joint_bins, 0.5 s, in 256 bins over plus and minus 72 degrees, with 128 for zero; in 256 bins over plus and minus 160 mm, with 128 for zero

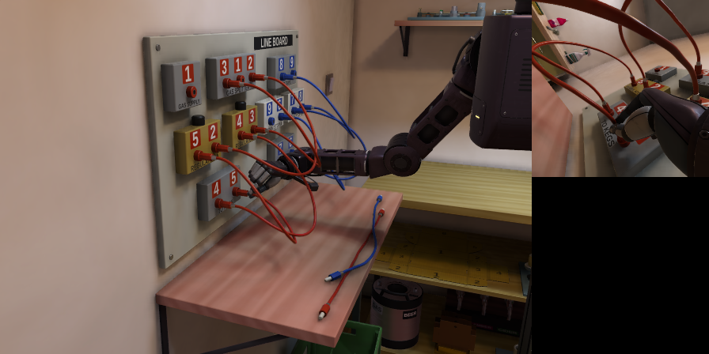R joints 27 18 2 57 103 -68 -115, 585 -153 145, 60 52 -61, 11 70 71, 0, tips 14 32 105, 14 43 105, 6 38 53, -9 36 47, -18 35 42. Torso joints 876. Base. Camera 298 962 547, 21 -93 -30, -98 -22 0

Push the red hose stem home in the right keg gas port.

128 128 128 128 128 128 128 49 126 98 137 123 160 137 128 128 133 128 126 135 128 127 132 128 128 128 128
